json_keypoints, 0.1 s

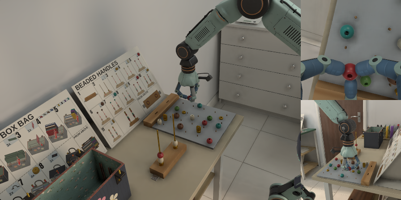R 523 -150 860, -1 -1 -100, 42 91 -1, 17, tips 0 -18 132, 13 8 133, -14 8 132. Base. Camera 232 906 1610, 35 -75 -56, -93 -36 -10
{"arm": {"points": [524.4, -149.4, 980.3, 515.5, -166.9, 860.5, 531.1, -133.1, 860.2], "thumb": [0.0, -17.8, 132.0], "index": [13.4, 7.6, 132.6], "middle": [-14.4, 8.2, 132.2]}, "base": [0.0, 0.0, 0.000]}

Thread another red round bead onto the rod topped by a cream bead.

{"arm": {"points": [523.0, -111.4, 1011.3, 516.9, -122.1, 891.4, 526.3, -101.9, 891.2], "thumb": [0.0, -16.1, 131.1], "index": [11.5, 6.5, 131.5], "middle": [-12.1, 7.1, 130.6]}, "base": [-0.1, 0.0, 0.000]}
